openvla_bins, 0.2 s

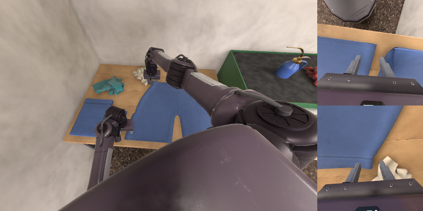R -44 -178 913, 0 31 95, -100 -3 1, 50. L -186 149 705, -1 52 85, -100 -3 1, 50. Base. Head -32 57. Camera 1509, 0 -54 -84

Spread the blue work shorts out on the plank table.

131 124 132 127 129 131 116 132 127 130 126 130 130 115 128 128 128 128 128
